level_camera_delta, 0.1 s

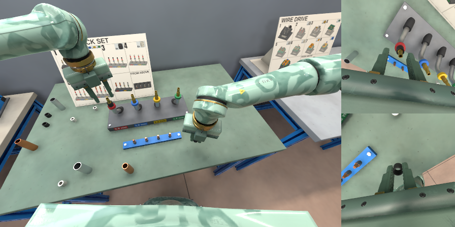R 97 432 198, 0 100 1, 97 0 -23, 19. L -241 319 311, 0 100 0, 82 0 57, 39. Base. Camera 507, 0 81 59, 100 0 0

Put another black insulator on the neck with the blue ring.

R486459536500500500481 L463479499500500500500 B500500500
